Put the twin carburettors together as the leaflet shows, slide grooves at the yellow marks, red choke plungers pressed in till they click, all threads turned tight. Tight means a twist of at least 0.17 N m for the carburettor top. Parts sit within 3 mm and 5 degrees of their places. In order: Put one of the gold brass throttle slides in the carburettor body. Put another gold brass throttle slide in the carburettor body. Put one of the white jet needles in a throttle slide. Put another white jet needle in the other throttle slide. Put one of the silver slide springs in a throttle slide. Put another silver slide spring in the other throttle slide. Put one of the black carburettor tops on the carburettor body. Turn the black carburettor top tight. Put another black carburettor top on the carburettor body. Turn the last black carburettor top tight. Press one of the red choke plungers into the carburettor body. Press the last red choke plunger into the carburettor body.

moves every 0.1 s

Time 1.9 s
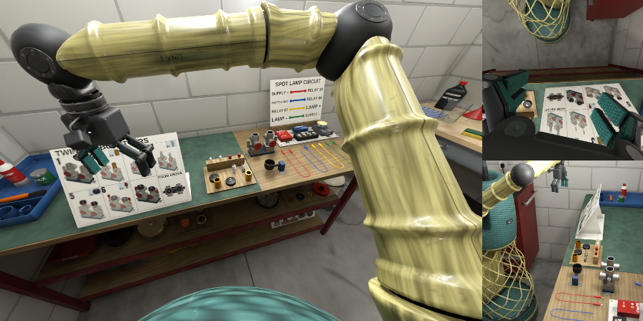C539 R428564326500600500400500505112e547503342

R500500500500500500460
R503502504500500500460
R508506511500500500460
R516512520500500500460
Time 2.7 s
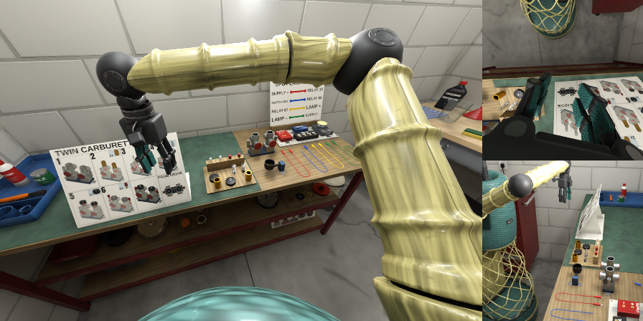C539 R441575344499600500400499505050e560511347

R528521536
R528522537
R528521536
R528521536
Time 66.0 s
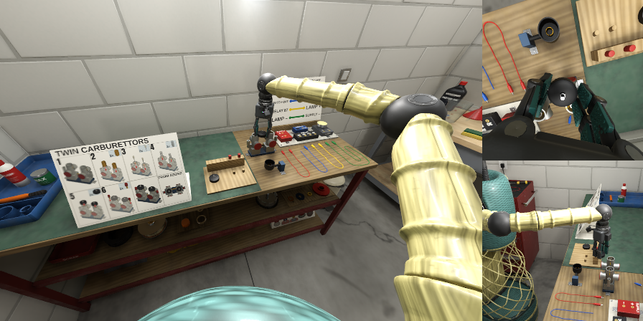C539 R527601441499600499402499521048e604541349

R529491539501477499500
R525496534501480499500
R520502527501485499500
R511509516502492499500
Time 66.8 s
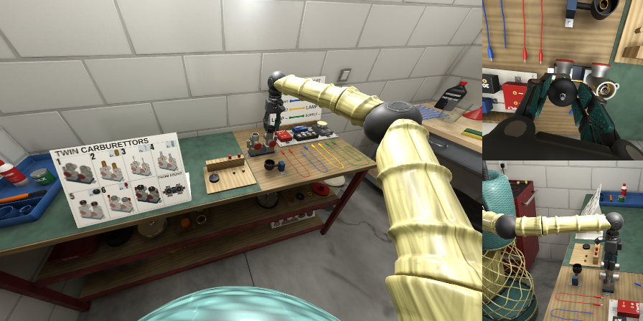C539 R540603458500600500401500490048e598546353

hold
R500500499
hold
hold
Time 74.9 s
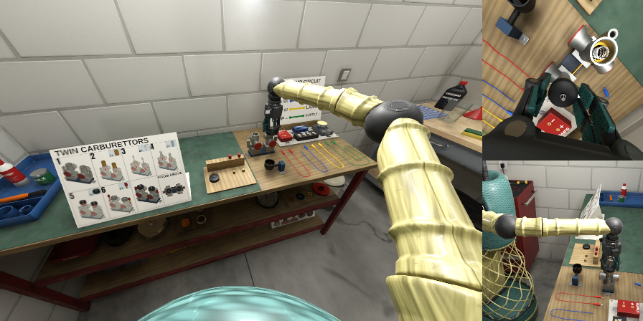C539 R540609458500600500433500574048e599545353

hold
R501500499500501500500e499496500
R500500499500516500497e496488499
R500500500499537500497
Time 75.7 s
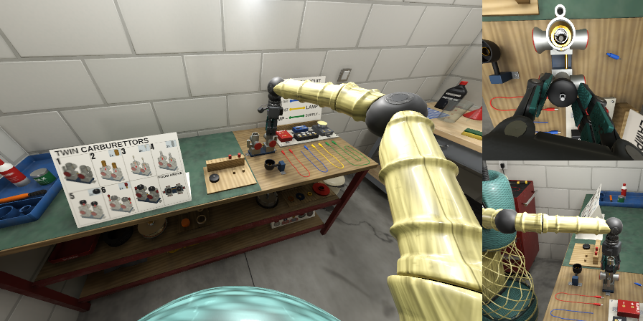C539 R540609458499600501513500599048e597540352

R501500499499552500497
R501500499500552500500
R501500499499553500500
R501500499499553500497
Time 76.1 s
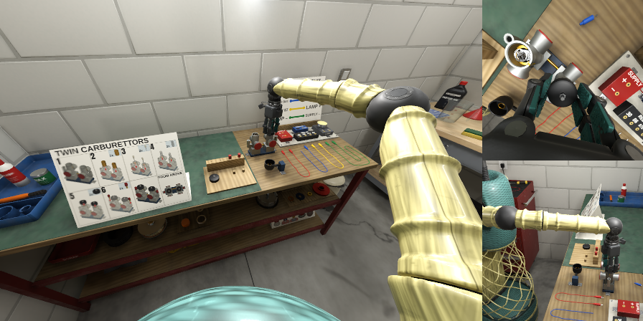C539 R540609458500600500580500561048e595536352

R500500498499553500500
R500499498500553500500
R500499498500553500500e492486498
R500499498499553501497
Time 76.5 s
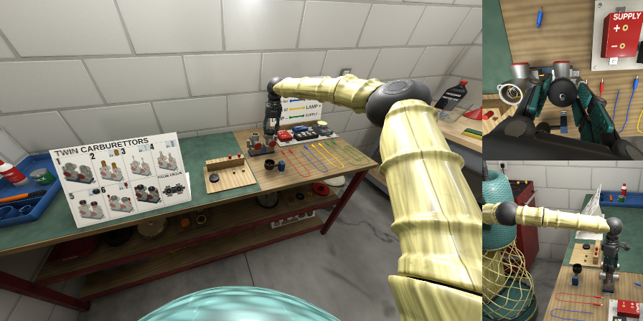C539 R540609458500600501599500485048e592532351

R500499498499552501500
R500499499500552500500
R500499499500553500500
R500499499500553500500
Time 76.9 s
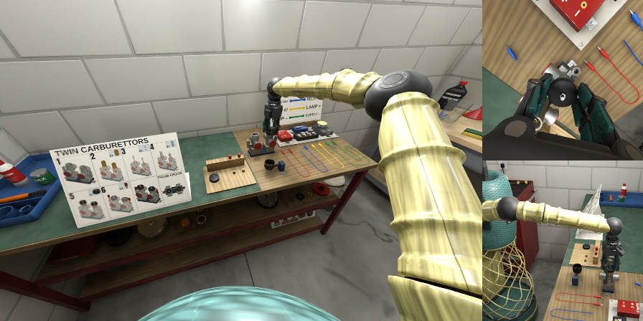C539 R540609458500600500559500419048e589528350

R500499499500553500500
R500499499500553501497
R499499499500554501497e487487498
R499499499500555500500
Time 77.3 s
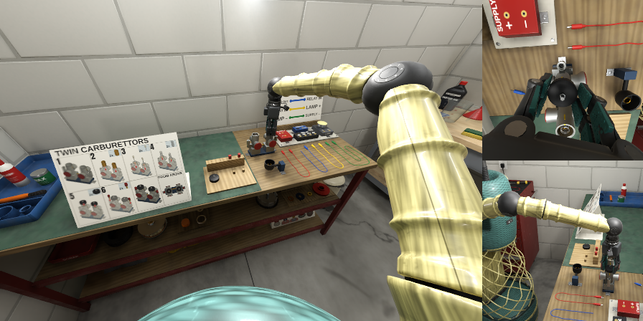C539 R540609458499600500483500401048e584523350

R499499499500554500500
R499499499499537500500
hold
R500499499500502500500
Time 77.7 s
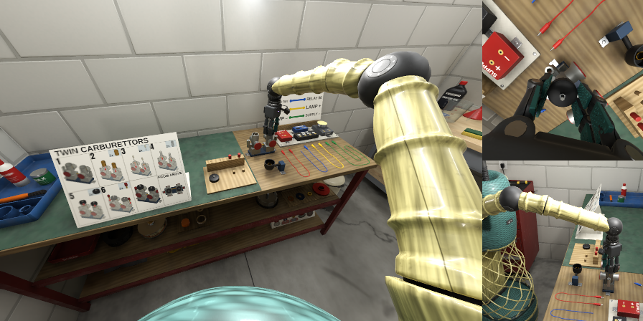C539 R540609458500600500435500424048e580520349

R500499499500500500497
R500499500499500500512
hold
R499499499500500500500
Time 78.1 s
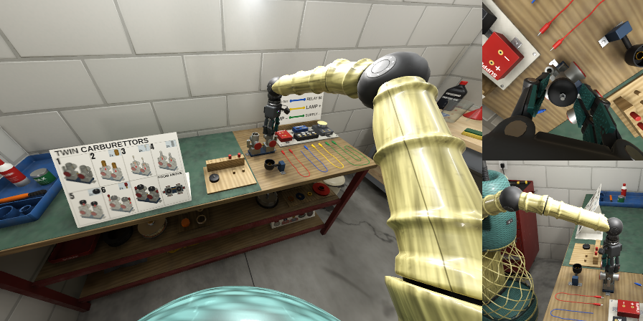C539 R540609458500600500435500424061e580520349

hold
R500499500500499500500
R500500500500482500500
R500500500500460500500
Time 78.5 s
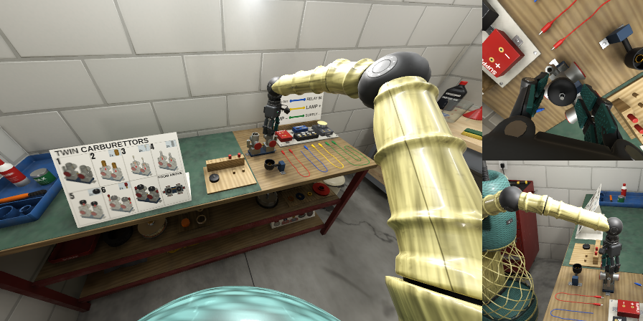C539 R540609458500600500443500418060e581520349

R500500500500448500500
R500500500500445500500
R499500500500445499500
R500500500501446500500
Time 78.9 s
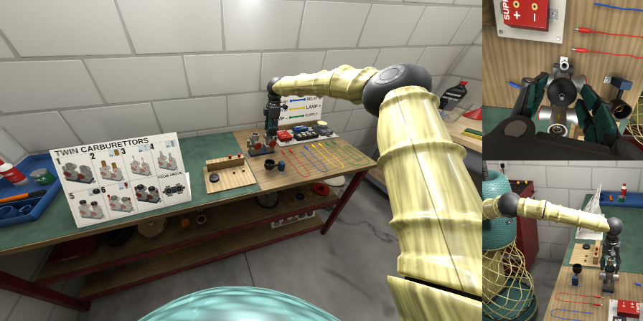C539 R540609458500600500521500402060e586525350

R500500499500447500500
R500500499500447500500
R499499500500448500500e506507501
R499500500500448500500
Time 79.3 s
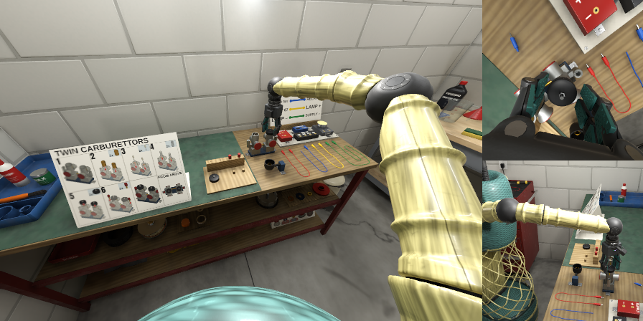C539 R540609458500600500585500447060e590530351

R499500500500448499500
R500500500501448500500
R500500500500448500500
R500500499500448500500
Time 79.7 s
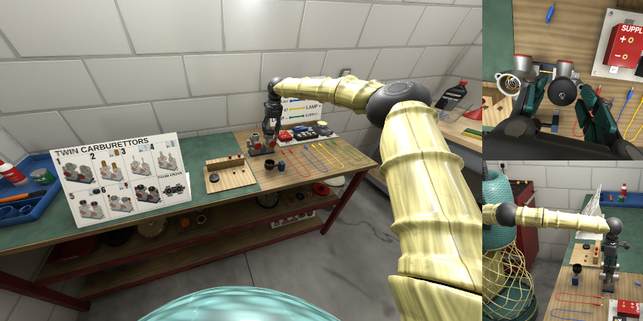C539 R540609458500600500597500523060e593534351

R499500500500448500500
R500500500500449500500
R500500499500449499500
R500500500501448500500
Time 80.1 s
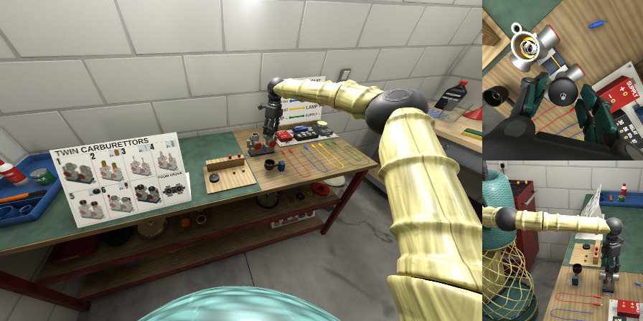C539 R540609458500600500553500585060e595538352

R500500500500448500500
R500500499500448500500
R499500500500448500500
R499500500500448499500
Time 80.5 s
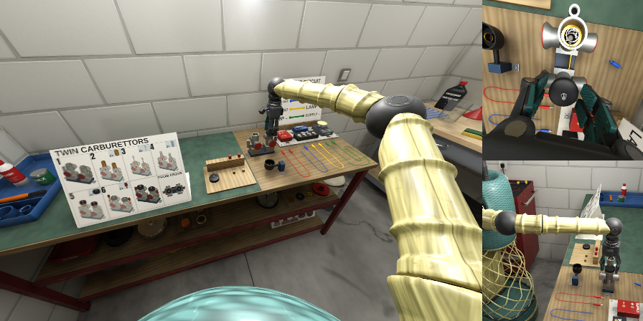C539 R540609458499600500477500597060e597542352

R499500500500452499500
R499500500500470500500
R500499500
hold
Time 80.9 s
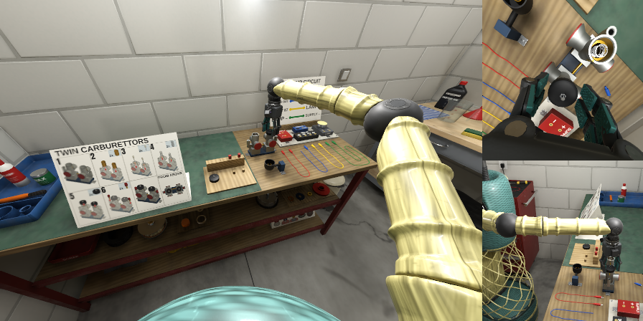C539 R540609458500600500436500577060e598544353

R500499499500500500485
hold
R500500500
hold
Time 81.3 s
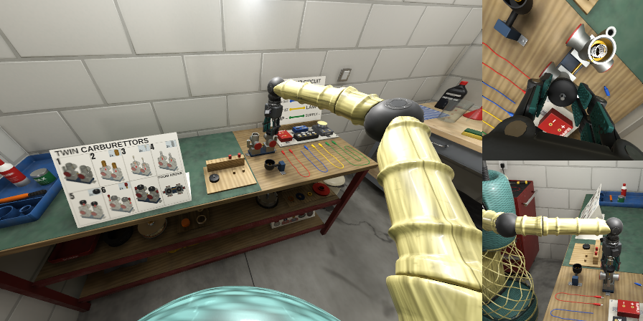C539 R540609458500600500436500576048e598544353

R500500499500504500500e498494499
R500500499500522500496e496488498
R500500499500542500500
R500500499500551500500
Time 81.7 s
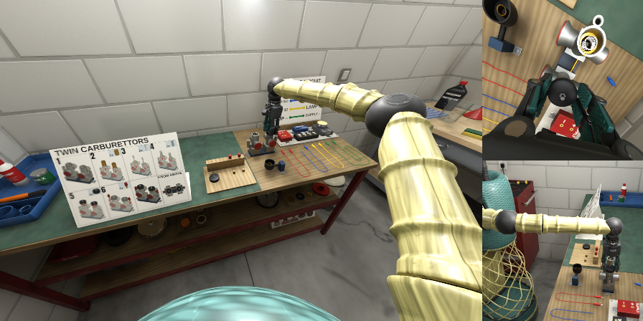C539 R540609458500600500463500593048e597540352

R500500499500553500500
R501500499500553500500
R501500499500553500500
R501500499499554500500
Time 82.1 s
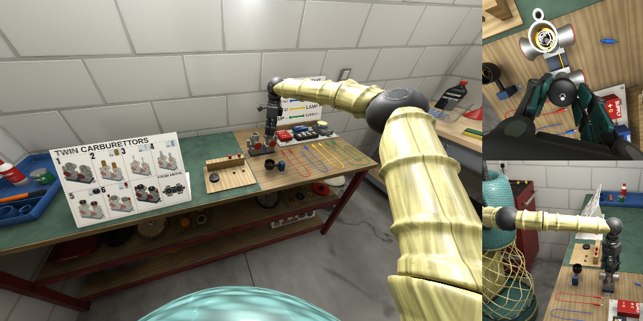C539 R540609458500600500540500592048e595537352

R501500499499554501500
R500500499500553500500e494488498
R500500499500553500500
R500500499499553500500
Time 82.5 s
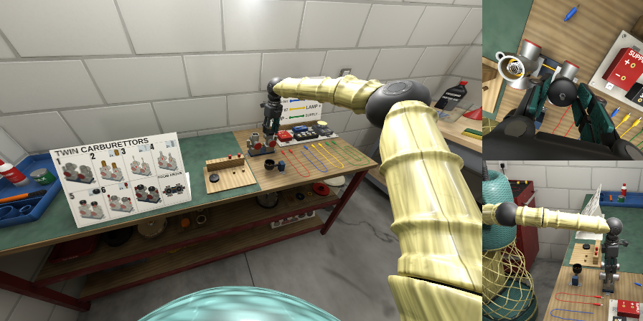C539 R540609458500600501593500536048e593533351

R500500499499553500500
R500500499500553501500
R500500499500553501500
R500500499499553501500e490488498
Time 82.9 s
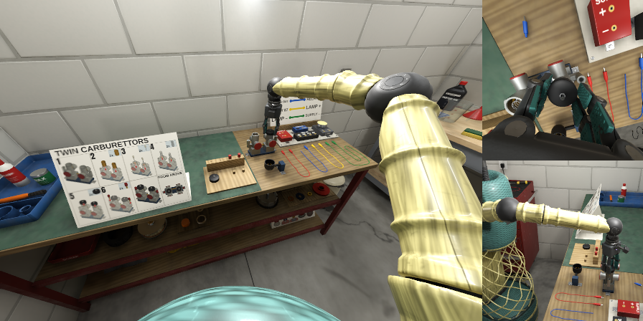C539 R540609458500600501591500458048e590529351

R500500499500553501500
R500500499500553500500
R500500499500554500500
R500500499500555500500
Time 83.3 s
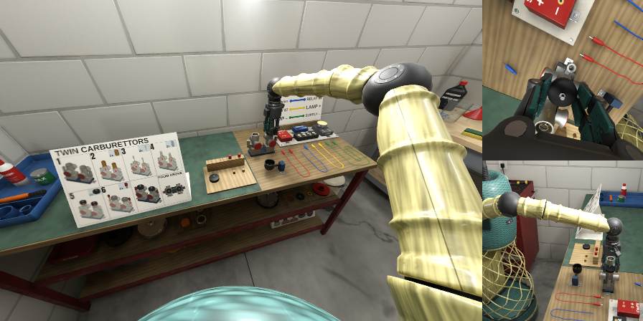C539 R540610458500600500533500406048e585524350

R500499499500555501500
R500499499500555501500
R500499499500555500500
R499499499500548500500e483488499
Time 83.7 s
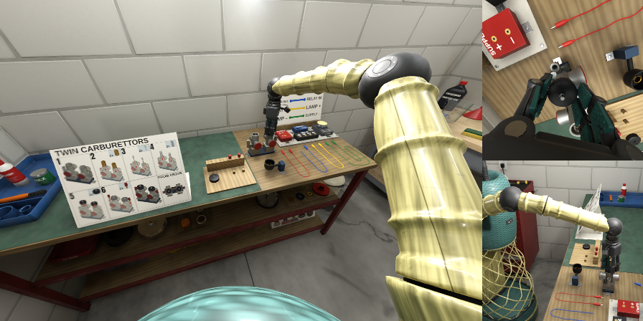C539 R540610458500600500452500412048e580519349

R499499499500527500500
hold
R500499499499501500500
hold
